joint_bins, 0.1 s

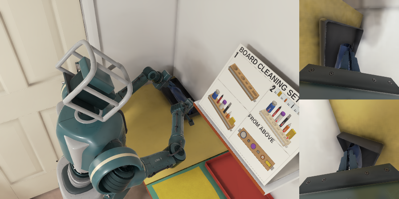R joints 59 -11 -78 51 25 -41 -26, 601 194 831, 63 44 -64, -70 -2 -71, 5. L joints 20 19 10 88 24 -67 -101, 594 392 831, 70 -1 -71, 71 1 70, 5. Torso joints 380. Base. Camera -68 -767 2078, 28 64 -72, 91 -41 -1

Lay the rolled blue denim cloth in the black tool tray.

129 124 128 116 132 135 123 9 131 128 127 121 128 132 126 8 128 128 128 128
